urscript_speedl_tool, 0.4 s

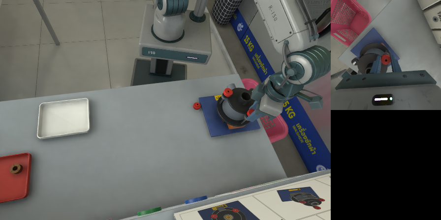R 333 507 268, 1 100 -1, -39 -1 -92, 27. Camera 1463, 10 88 46, 99 -11 0

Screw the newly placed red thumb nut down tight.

speedl(in_tool([0.000, 0.001, 0.000, 0.02, 0.01, 2.09]), a=5)
rq_move(255)
